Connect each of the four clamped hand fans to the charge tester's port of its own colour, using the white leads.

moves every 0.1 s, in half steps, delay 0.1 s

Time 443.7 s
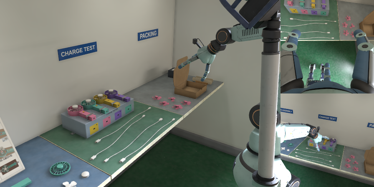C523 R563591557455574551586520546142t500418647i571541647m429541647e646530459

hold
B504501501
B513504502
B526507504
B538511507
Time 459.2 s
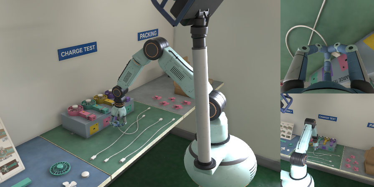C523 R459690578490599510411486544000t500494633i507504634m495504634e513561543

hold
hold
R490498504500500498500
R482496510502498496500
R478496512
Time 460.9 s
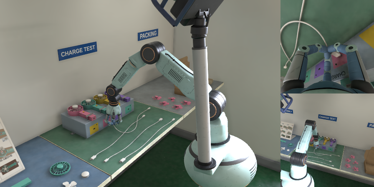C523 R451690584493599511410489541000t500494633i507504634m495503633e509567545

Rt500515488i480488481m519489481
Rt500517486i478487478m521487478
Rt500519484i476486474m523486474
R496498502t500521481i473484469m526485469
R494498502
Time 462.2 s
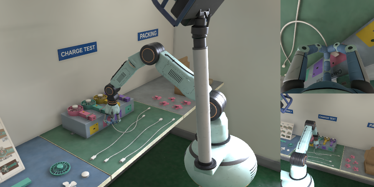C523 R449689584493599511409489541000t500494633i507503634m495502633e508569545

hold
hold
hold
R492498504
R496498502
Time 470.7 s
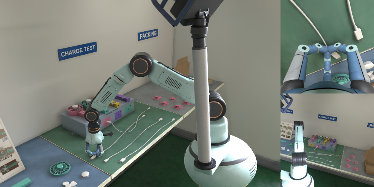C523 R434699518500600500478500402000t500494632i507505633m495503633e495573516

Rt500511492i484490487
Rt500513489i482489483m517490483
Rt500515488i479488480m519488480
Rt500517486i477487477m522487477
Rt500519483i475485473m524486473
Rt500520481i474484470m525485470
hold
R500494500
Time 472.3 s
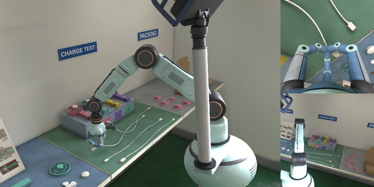C523 R438687524497600498441497419000t500494633i507504634m495503633e502564519

R523498552500560504500
R523500554500560504500
R523502552500560506500t500513490i483490484m516491484
R521500552500560506500t500515488i480488481m519489481
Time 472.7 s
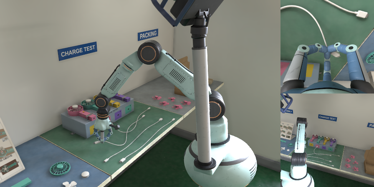C523 R443687535492600501412493453000t500494633i507504633m495503633e506560524

R521500554498560506500t500513490i483490484m516491484
R519502550498558504500t500514488i480488481m519489481
R513502544500554504500t500512490i483490484m516490484
R507504538502548504500t500512491i484491486m515491486
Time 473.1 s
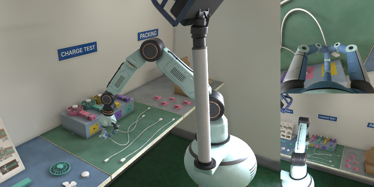C523 R447688546489599504401490495000t500494633i507504633m495503633e508559529

R497504534502542504500t500511492i485491487m514492487
R489506530502538504500
R485508528502536502500
R482508524500532502500
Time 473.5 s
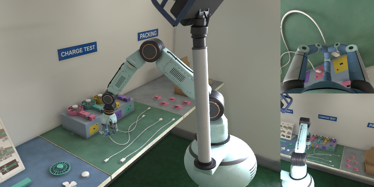C523 R445689553489599509404487524000t500494633i507504634m495503633e507561531

R480506520500524502500
R480504518502514502500
R482502514
R486500510
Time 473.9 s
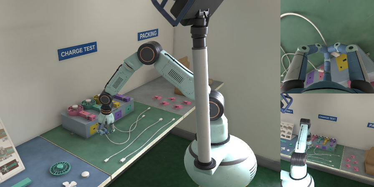C523 R441690557489599511408486536000t500494633i507504634m495503633e505565532

hold
R498500502
hold
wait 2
R492500504502502496500
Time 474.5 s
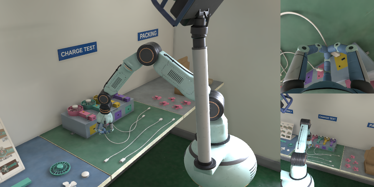C523 R440690558489599511408486535000t500494633i507504634m495503633e504565532

R482498508504504494500
R480496510506504494500
R484496510506504496500
R488500508
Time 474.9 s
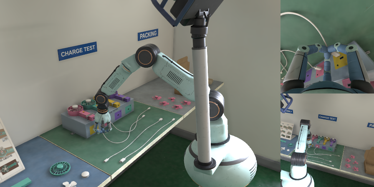C523 R437689560493599514408488538000t500494633i507504634m495503633e502568532

R492500506
R494502506
R496504504
R496504504
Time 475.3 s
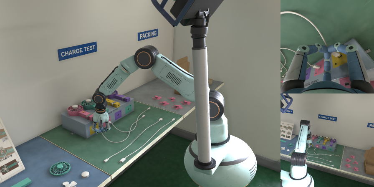C523 R435690561494599515408488538000t500494633i507504634m495503633e501570532

R496502504
R496500504
R496500504
Rt500512491i484491486m515491486
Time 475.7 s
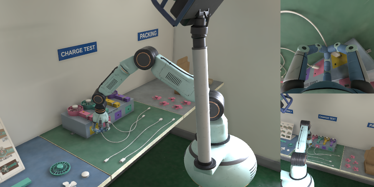C523 R435690562494599515408488538000t500494633i507504634m495503633e501571533

Rt500514489i481489483m518490483
Rt500516487i479488479m520489479
Rt500517485i477487476m522487476
Rt500520482i474485471m525486471
R494498502t500521481i473485470m526485470
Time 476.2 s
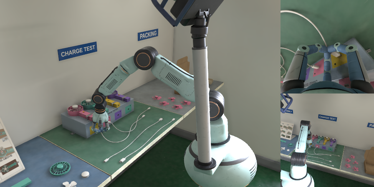C523 R435690562494599515408488538000t500494633i507504633m495503633e501571533

R492496502
R490496502
R488496504
R488498506
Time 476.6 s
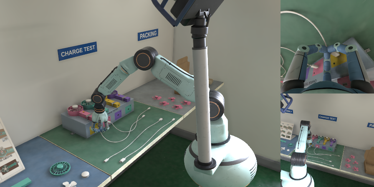C523 R433689562494599515408489538000t500494633i507504633m495503633e500571533

R488498508500500500500
R488500508
R488500508
hold
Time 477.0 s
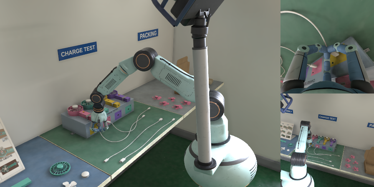C523 R433689563494599515408489538000t500494633i507503633m495502633e500572533

hold
R490498506
hold
R492500504
R496500502
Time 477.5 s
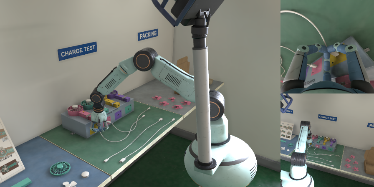C523 R433689563494599515408489538000t500494633i507503633m495502633e500572533

R498498500
R500498498
hold
hold
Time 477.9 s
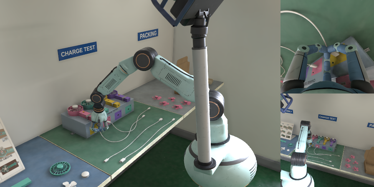C523 R433689563494599515408489538000t500494633i507504633m495503633e500571533

R502500498
R504500496
hold
hold
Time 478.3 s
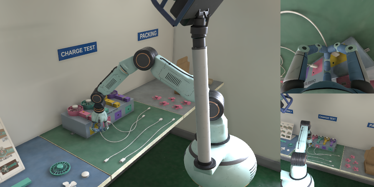C523 R433689562494599515408488538000t500495633i507504633m495503633e500571533

hold
Rt500513487i480488479m519489479
Rt500500496i495497492m504498493
R500498498t500489500i507504499m492505499
Rt500488501i508505499m489506500
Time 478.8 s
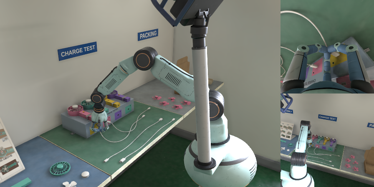C523 R433689562494599515408489538005t500489631i509506631m492505631e500571533

Rt500488502i509505501m489507501
R502500500t500495501i505502501m494503501
Rt500499500i501501501m499501501
Rt500501500
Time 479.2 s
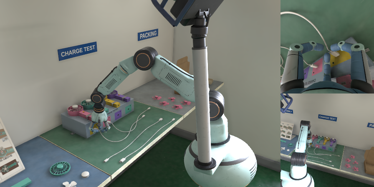C523 R433689562494599515408489538020t500482633i515509633m485509633e500571533

Ri499500500
R502500498
R504500496
R506496496
R514476492
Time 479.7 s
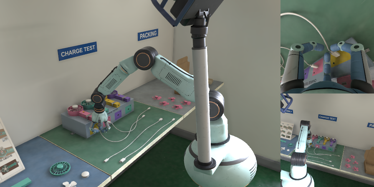C523 R434689562494599515408489538020t500482633i515509633m485509633e501570532

R526458487498504500500
R554456487498518500500
R580466490496532498500
R594472496496538498500
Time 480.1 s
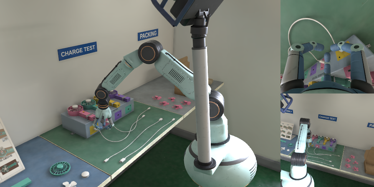C523 R448680559496599514416489553020t500482633i515509633m485509633e509559531

R596478500494540498500
R596484512494542498500
R596488524494544498500
R593494538494544498500
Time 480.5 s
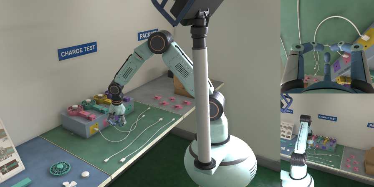C523 R469676562500599510436492576020t500482633i515509633m485509633e520549532

R589498548496542500500
R587502556496542500500
R585502556496542500500
R585502556496540500500
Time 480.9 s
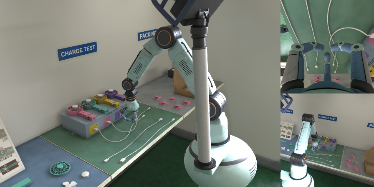C523 R488677573502600507463494593020t500482633i515509633m485509633e528546537

R585500556496540500500
R585502556496540502500
R585502556496542502500
R587502556496542500500
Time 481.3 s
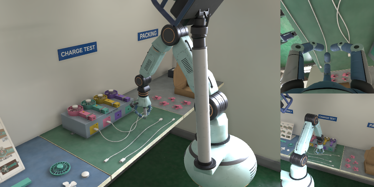C523 R506677585501600503494497600020t500482633i515509633m485509633e536544543

R585502556498540500500
R583504558498540500500
R577506559496538500500
R563510557498530500500
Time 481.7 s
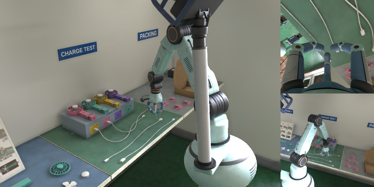C523 R522677596501600500520500598020t500482633i515509633m485509633e543544550

R549514553500522500500
R533512537500514500500
R518508524500510500500
R508504512
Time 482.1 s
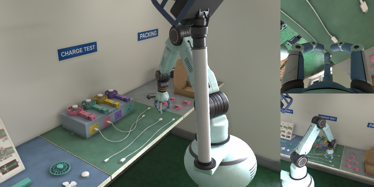C523 R530680605500600499533501595020t500482633i515509633m485509633e546547556

R502502504
hold
R500500500
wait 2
R490524498
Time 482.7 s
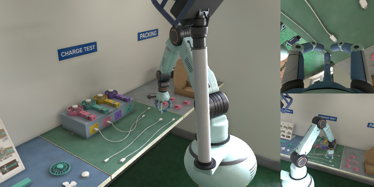C523 R530680605500600499532501595020t500482633i515509633m485509633e546548556

R482548494
R478560494
R482560494502500502500
R488550496
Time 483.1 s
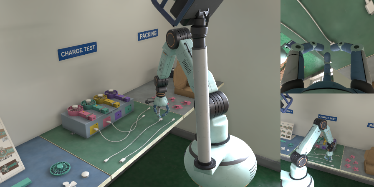C523 R526693604500600500532500595020t500482633i515509633m485509633e541555562

R496536500
R502524502
R502516502
R500512502
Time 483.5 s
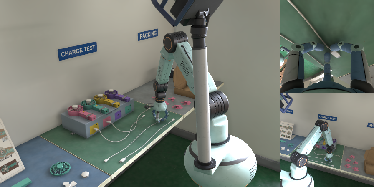C523 R526698604500600500532500595020t500482633i515509633m485509633e540558566

R500508500
R500504500
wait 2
Rt500505500i496497500m504497500
R500502500
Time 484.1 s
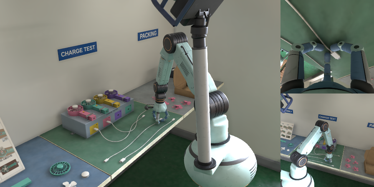C523 R526699604500600500532500595018t500483632i514509633m486508632e539559566

Ri496497500m504497500
Rt500504500i496497500m504498500
Rt500504500i496498500m504498500
Rt500504500i496498500m504498500
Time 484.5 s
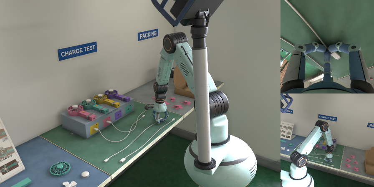C523 R526699604500600500532500595006t500489632i510506633m491505632e539559566

Rt500504500i496497500m504498500
Rt500505500i496497500m504498500
Rt500505500i495497500m505498500
R500502498t500500499i500499499m505498499
Rm506497499
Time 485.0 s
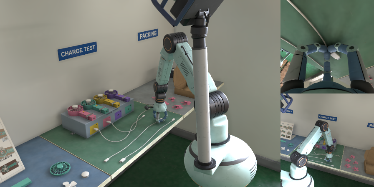C523 R526698604500600500532500595001t500492634i508505634m493504634e539559566

R500502500t500506496i493495494m507496494
Rt500515490i482490485m516491485
R500502500t500521484i473486473m523487473
Rt500521482i472485470m525486470
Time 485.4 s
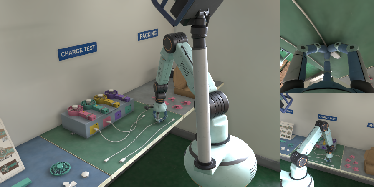C523 R526699604500600500532500595000t500494632i507504633m495503633e539559566

Ri474485471
Rt500517486i477487477m522487477
R500502500t500513489i481489482m518489482
Rt500510493i485491488m514492488
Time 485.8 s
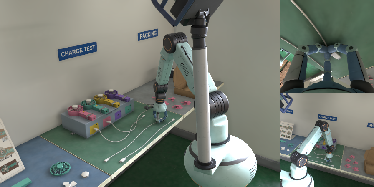C523 R526699604500600500532500595000t500494632i507504633m495503633e539559566

Rt500511492i485491487m514491487
Rt500513490i482490484m517490484
Rt500515488i480488480m519489480
Rt500517486i477487477m521488477
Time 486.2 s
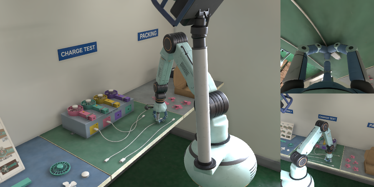C523 R526699604500600500532500595000t500494632i507504633m495503633e539559566

Rt500518484i476486474m523486474
Rt500520482i474485471m525485471
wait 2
R500486500
R500472498500498500500
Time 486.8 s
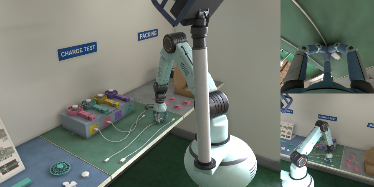C523 R526698604500600500532500595000t500494632i507504633m495503633e540558565

R500464498500490500500t500517485i477486476m522487476
R498462498502478498500t500514489i481489482m518489482
R490464502504464498500t500510493i485491488m514492488
R480470506504454498500m513492488
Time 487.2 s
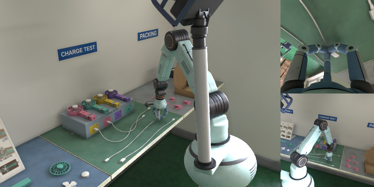C523 R525691604500600501521499598000t500494632i507504633m495503633e541553561

R466482513506444500500
R452494521506440500500t500512491i483490485m516491485
R447500527506438500500t500511492i484491486m515492487
R447502527506440502500t500513490i481489483m517490484
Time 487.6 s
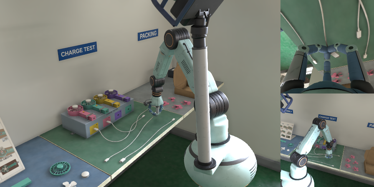C523 R516687609499600506473494596000t500494633i507504633m495503633e538554560

R447502527508440502500t500511492i484491486m515492487
R446500525508440502500
R448500525506442502500t500510493i485491488m514492488
R452502525506446502500
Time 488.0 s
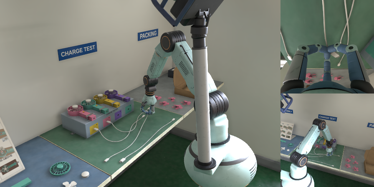C523 R505688614495599509438490578000t500494633i507504633m495503633e534558561

R460506523506452502500t500511491i484491486m515492486
R466508519504458504500t500510492i485491487m514492487
R468508519502462504500
R470508519502464504500
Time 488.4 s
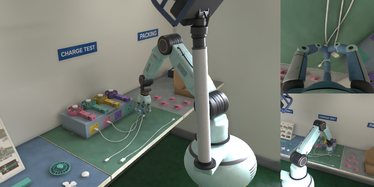C523 R496689619490599509414486549000t500494633i507504634m495503633e532562564

R474506519504472502500
R478506516502482502500
R480502514
R484500512
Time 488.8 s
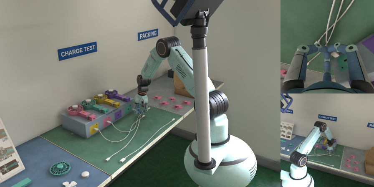C523 R491690623487599508408485535000t500494633i507504634m495503633e530566566

R490500506
R494500502
hold
R500500500
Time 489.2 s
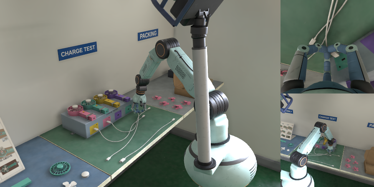C523 R489690624487599508408485535000t500494633i507504634m495503633e529566566

hold
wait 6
R494500502506496498500
R490498506510494496500
R486498506512496496500
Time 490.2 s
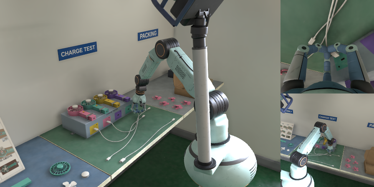C523 R488690625488598513407485532000t500494633i507504634m495503633e529566566

R486498506512496496500
R488498506
R490498506504498498500
R492500504
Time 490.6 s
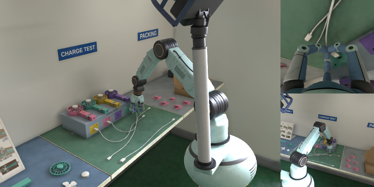C523 R486690626490598517406485529000t500494633i507504634m495503633e527567565

R494502504
R496502506
R498502506
R498504504
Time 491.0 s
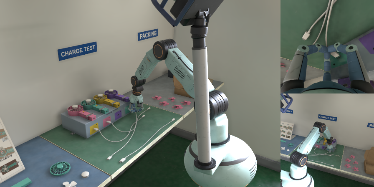C523 R485690627490598517406485529000t500494633i507504634m495503633e526568565

R498504504
R496500504
R496498504
hold
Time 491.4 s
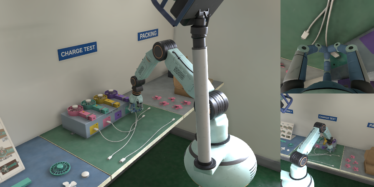C523 R484690628490598517406485529000t500494633i507504634m495503633e526569565

R498500500t500512491i484491486m515492486
Rt500514489i481489483m518490483
Rt500515488i479488480m520489480
Rt500518485i476486475m523487475
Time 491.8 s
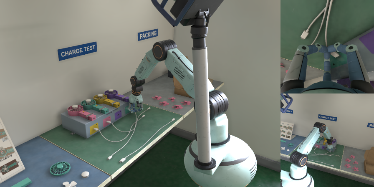C523 R484690628490598517406485529000t500494633i507504633m495503633e526569565

R496498502t500520482i474485471m525486471
R492496502t500521481i473485470m526486470
R490494502
R488494504
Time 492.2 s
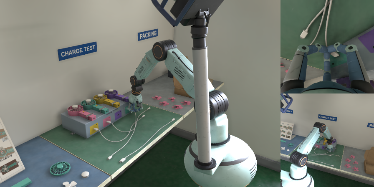C523 R483689628490598517406485529000t500494633i507504633m495502633e526569565

R488496506
R488500508
R488500508
R488500508
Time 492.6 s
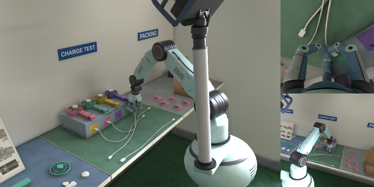C523 R482689628490598517406486529000t500494633i507503633m495502633e525569565

R490500508
hold
hold
hold
